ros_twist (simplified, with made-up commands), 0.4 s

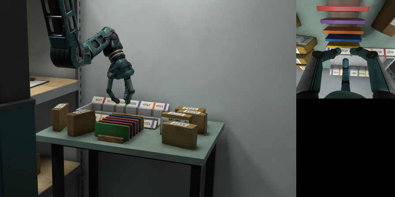R 452 18 126, 17 0 -99, 23 97 4, 28, tips 0 -22 153, 19 11 152, -19 11 152. Base. Camera -687 -901 455, 80 56 -22, 58 -81 2

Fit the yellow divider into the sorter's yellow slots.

twist: {linear: {x: 0.000, y: 0.000, z: 0.000}, angular: {x: 0.00, y: 0.00, z: 0.00}}
gripper: {position: 0.028}
thumb: {thumb_x: 0.000, thumb_y: 0.000, thumb_z: 0.000}
index: {index_x: 0.000, index_y: 0.000, index_z: 0.000}
middle: {middle_x: 0.000, middle_y: 0.000, middle_z: 0.000}
cmd_vel: {linear: {x: 0.063, y: 0.000}, angular: {z: -0.020}}
